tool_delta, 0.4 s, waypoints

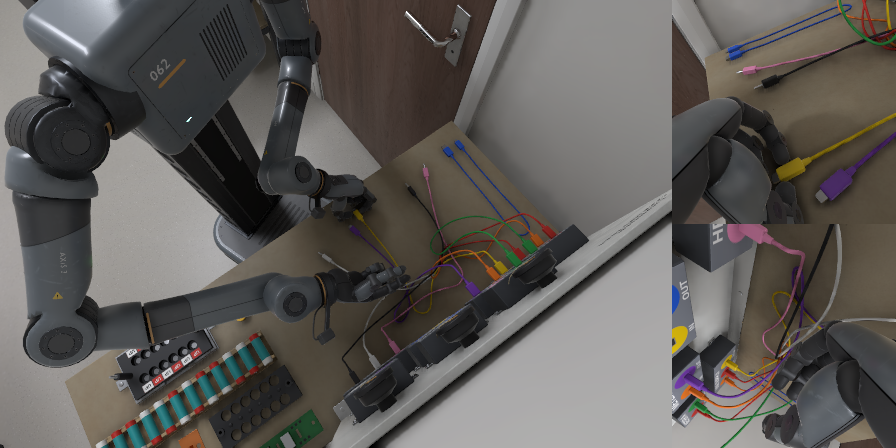R 63 772 162, 91 -20 36, 21 98 1, 24, tips 17 27 124, 25 67 125, 6 67 124, -13 40 67. L -23 912 342, 14 94 -31, -85 -5 -52, 8, tips 18 -29 107, 25 -62 109, 6 -44 75, -13 -40 66. Base. Camera 911, -7 94 33, 100 8 0

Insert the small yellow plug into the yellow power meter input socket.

R500500500500500500499t500499500i500501500m500501500r500500500 L499499502500500500495t499499501i500506500m500500500r500500500 B500500500
